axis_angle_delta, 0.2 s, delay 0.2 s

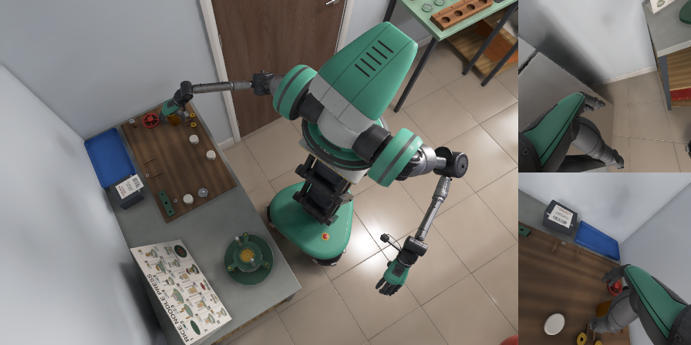R 280 -706 175, -1 -2 -100, 76 -65 1, 72, tips 15 4 125, 24 91 126, 6 90 125, -10 40 66, -22 39 59. L 226 441 121, -1 -1 -100, -98 -18 1, 96, tips 15 12 123, 21 -101 126, 4 -106 126, -13 -107 122, -28 -104 102. Base. Camera 629 234 1609, -26 -29 -92, -66 75 -5

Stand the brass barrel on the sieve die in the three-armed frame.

right position: -3.1 -8.1 -2.5; rotation: 0.05 -0.06 -1.00 6.9; thumb: 0.0 0.0 0.0; index: 0.1 0.0 0.0; middle: 0.0 0.0 0.0; ring: 0.0 0.1 -0.1; little: 0.0 0.0 0.0
left position: 0.0 0.0 0.0; thumb: 0.0 0.0 0.0; index: 0.0 -0.4 -0.1; middle: 0.0 0.0 0.0; little: 0.0 0.0 0.0
base: 0.0 0.0 0.0
